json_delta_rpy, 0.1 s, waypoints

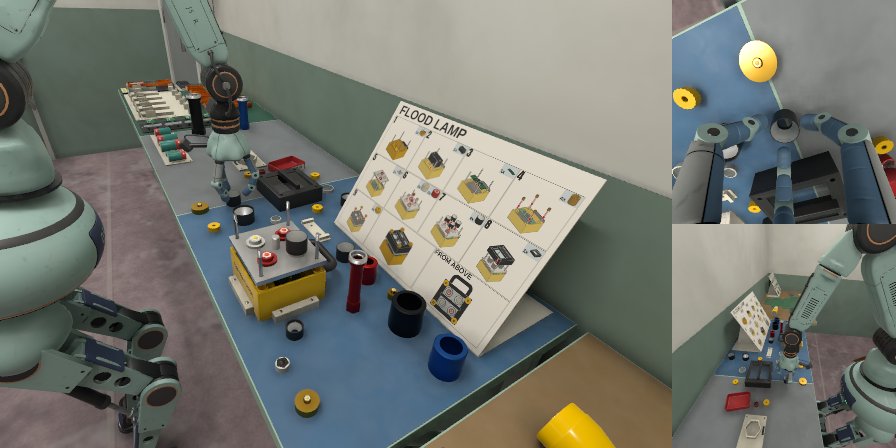R 344 -20 36, -1 0 -100, 77 64 0, 43, tips 0 -30 147, 26 15 147, -26 15 146. Base. Camera 124 -820 459, 46 71 -53, 85 -52 5

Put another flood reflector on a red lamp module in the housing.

{"arm": {"position": {"x": 1.2, "y": 0.5, "z": -8.3}, "rotation": {"roll": 0.3, "pitch": -0.3, "yaw": 0.0}, "thumb": {"thumb_x": 0.0, "thumb_y": 0.0, "thumb_z": 0.1}, "index": {"index_x": 0.1, "index_y": 0.0, "index_z": -0.1}, "middle": {"middle_x": 0.2, "middle_y": 0.0, "middle_z": -0.1}}, "base": {"forward": 0.0, "left": 0.1, "turn_left": 0.0}}
